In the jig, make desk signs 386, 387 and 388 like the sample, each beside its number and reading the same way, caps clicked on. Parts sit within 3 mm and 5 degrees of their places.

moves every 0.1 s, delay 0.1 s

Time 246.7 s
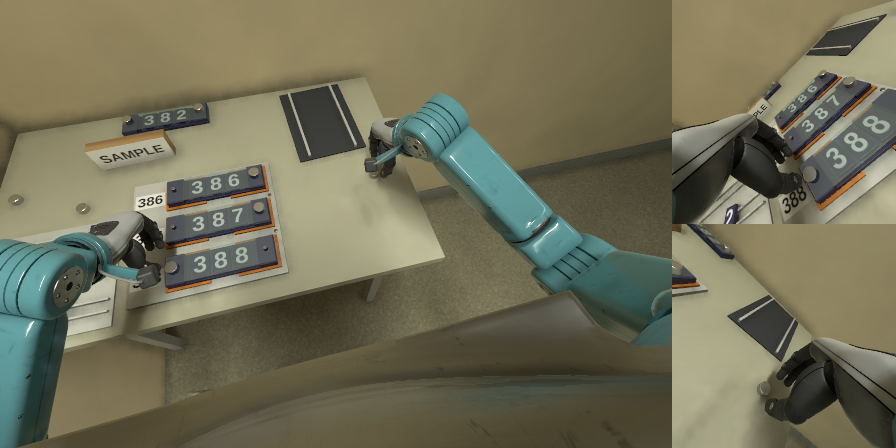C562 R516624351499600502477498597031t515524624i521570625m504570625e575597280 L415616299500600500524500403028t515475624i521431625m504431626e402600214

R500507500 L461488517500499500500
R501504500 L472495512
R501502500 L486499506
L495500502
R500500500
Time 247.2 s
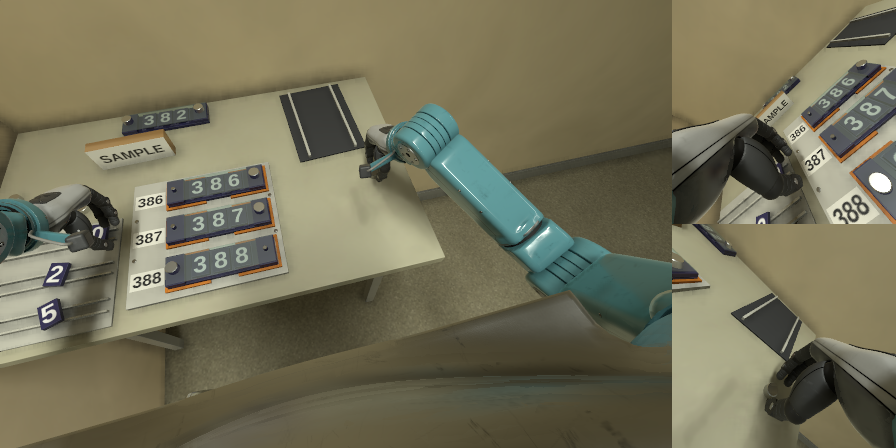C562 R516627351499600502477498597031t515524624i521570625m504570625e575597279 L400612306500600500525500403030t515476624i521431625m504430626e396596218

hold
hold
hold
R499505504
R497509507
R497510506
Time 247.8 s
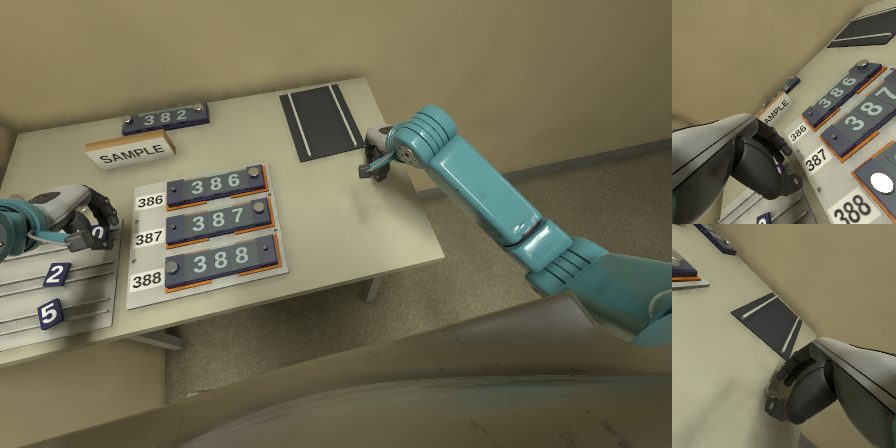C562 R516629353499600502476498597031t515524624i521570625m504570625e574597279 L400612306500600500525500403030t515476624i521431625m504430626e396596218

R499509502
R501508500
R501507500
R500504500
hold
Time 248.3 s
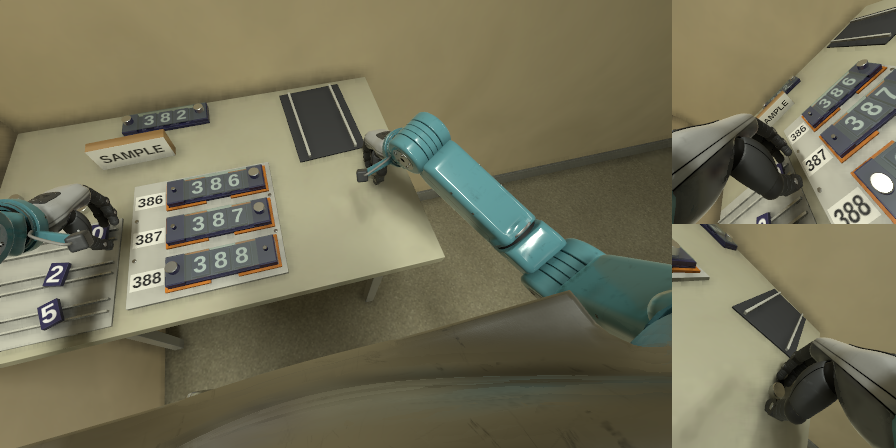C562 R516633353499600502476498597031t515524624i521570625m504570625e574598278 L400612306500600500525500403030t515476624i521431625m504430626e396596218

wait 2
Rt500505500i500494500m500495500
Rt500511500i500488500m500489500
Rt500511500i500488500m500489500
Rt500502500i500498500m501500500
Rt500505498i500497498m501501499
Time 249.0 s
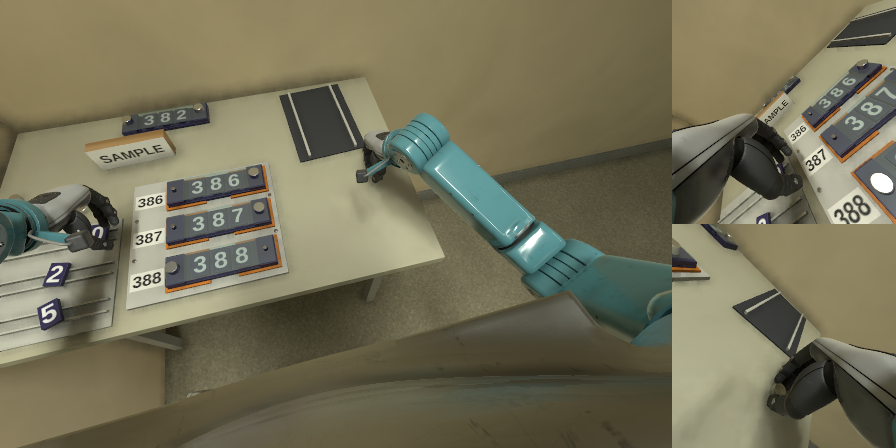C562 R515633353499600502476498597016t515531625i521561626m504561626e574598278 L400612306500600500525500403030t515476624i521431625m504430626e396596218

hold
R500499500t501507498i500495498m500497499
R500497500i500495499
R500491500
R500483500
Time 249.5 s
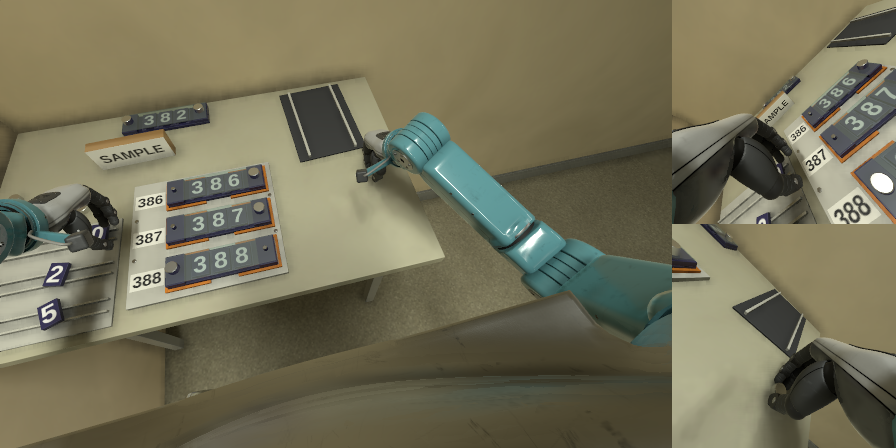C562 R515632353499600502476498597015t515532624i521561625m504563625e574597279 L400612306500600500525500403030t515476624i521431625m504430626e396596218

R493480494
R481482483
R467485471
R457485462
R452485457
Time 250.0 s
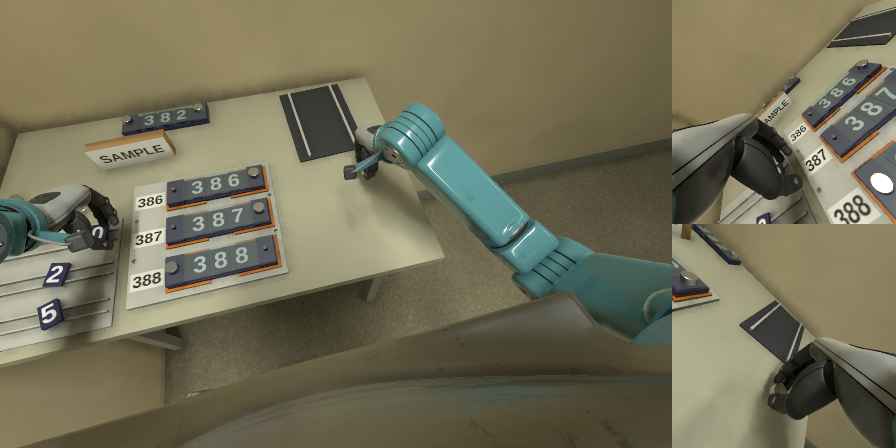C562 R506623344499600502477498597015t515531624i521561625m504563625e566600278 L400612306500600500525500403030t515476624i521431625m504430626e396596218

R450486455e464506496
R450489456e467501504
R450492456e464499502
R451496456e459501494
R450498455e457501487
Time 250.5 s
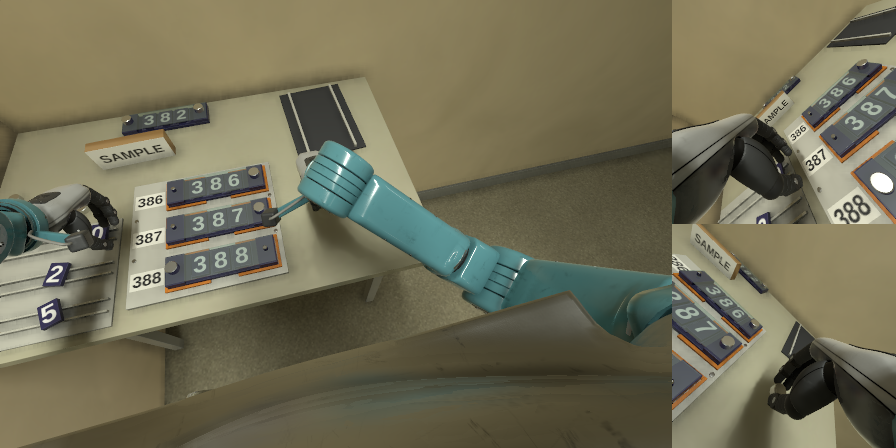C563 R479617321499600502477497597015t515531624i521561625m504562625e547601277 L400612306500600500525500403030t515476624i521431625m504430626e396596218

R457502461e464498490
R467505471e477494501
R481509483e490494508
R492510493e499496508
R498509498e503499505
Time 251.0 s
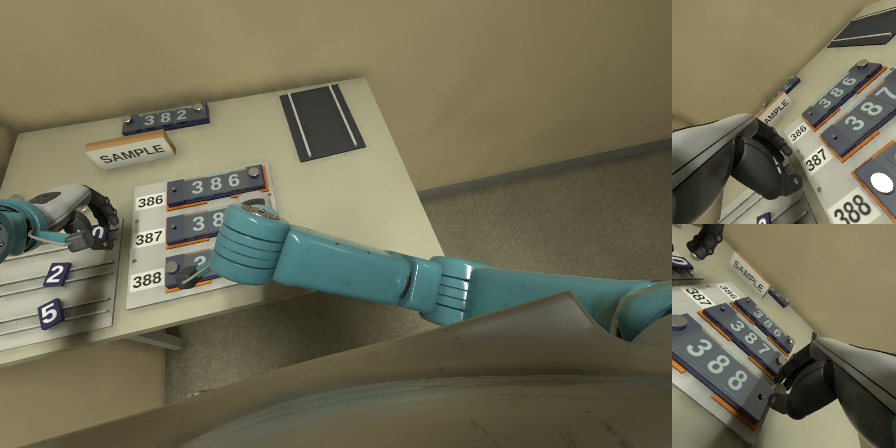C562 R462619305499600502477498597015t515531624i521561625m504562625e536599277 L400613306500600500525500403030t515476624i521431625m504430626e396596218

R500506500
hold
hold
hold
R500505500
R500508500
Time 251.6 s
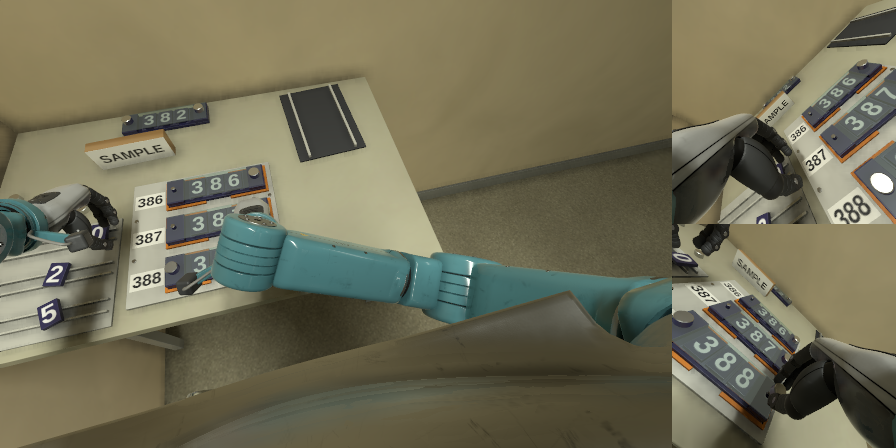C562 R462621305499600502476498597015t515531624i521561625m504562625e537600277 L400612306500600500525500403030t515476624i521431625m504430626e396596218

R500509500
R499507500
R499504501
R500502501
hold
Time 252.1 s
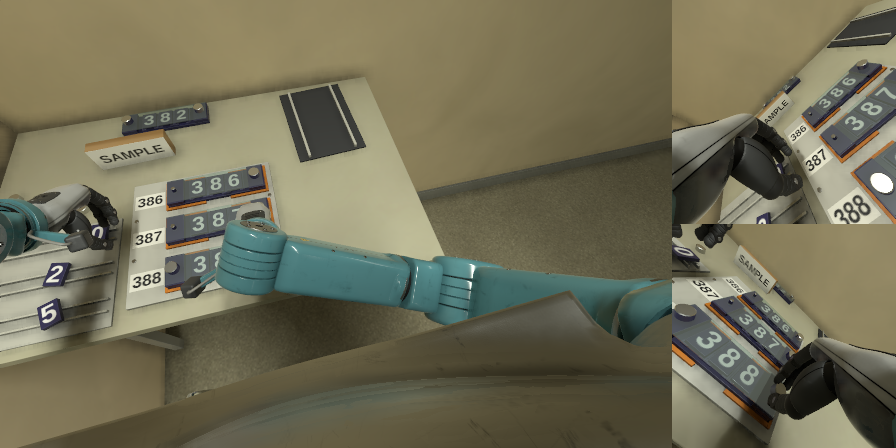C562 R461625305499600502476498597015t515531624i521560625m504562625e538600276 L400612306500600500525500403030t515476624i521431625m504430626e396596218

R501501500
R500501499
R499502499500500499500
R499501500
R500500501
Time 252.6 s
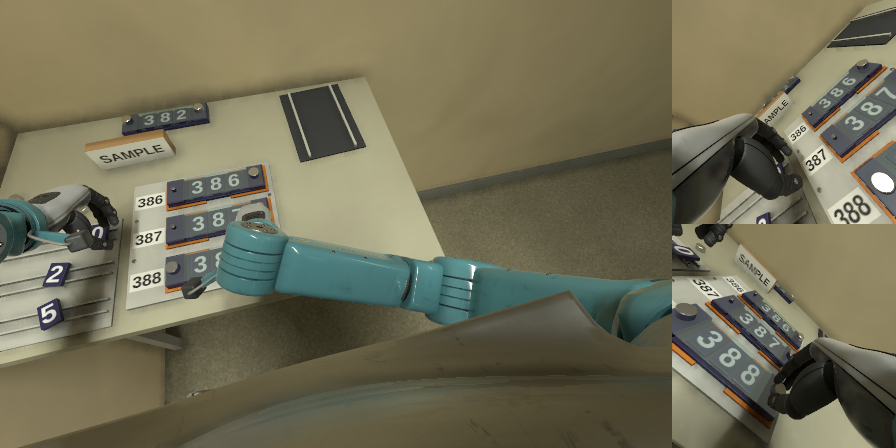C562 R461625305500600502476498597015t516532624i521560625m504563625e537600276 L400612306500600500525500403030t515476624i521431625m504430626e396596218

R501500501
Ri499497499
R500501500t500505499i499498499
hold
hold
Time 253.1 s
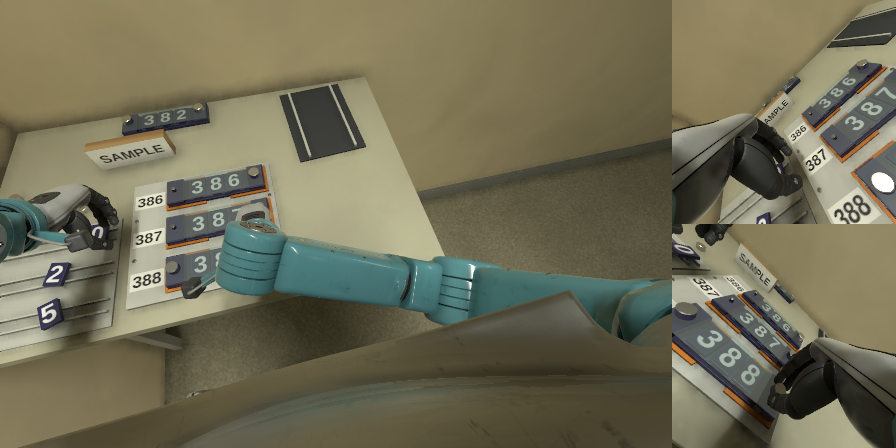C562 R462625305500600502476498597015t516531624i521561625m504562625e538600276 L400612306500600500525500403030t515476624i521431625m504430626e396596218

hold
Rt500502500i500498500m500499500
Rt500500499i500499500m500499500
Rt500499500i500501500m500501500
Rt500498500i500502500m500502500
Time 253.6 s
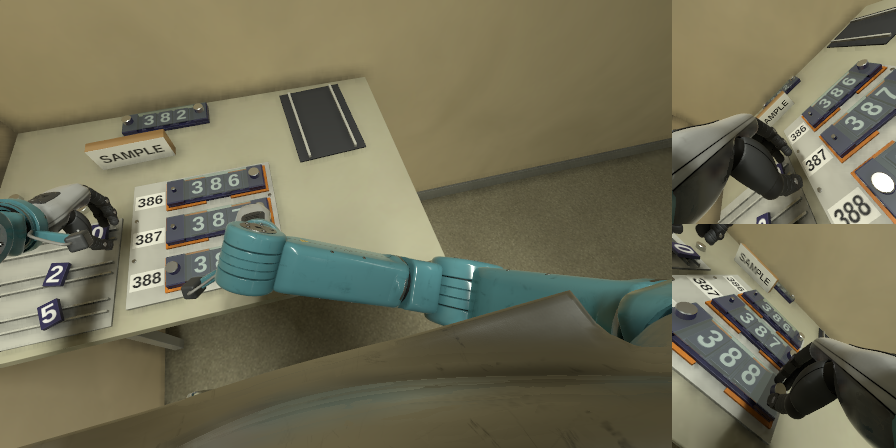C562 R462625305500600502476498597017t516530624i521562626m504562625e538600276 L400612306500600500525500403030t515476624i521431625m504430626e396596218

Rt500498500i500503500m500503500
Rt500497500i500503500m500503500
Rt500496500i500505500m500504500
Ri500505500m500504500
Rt499497500
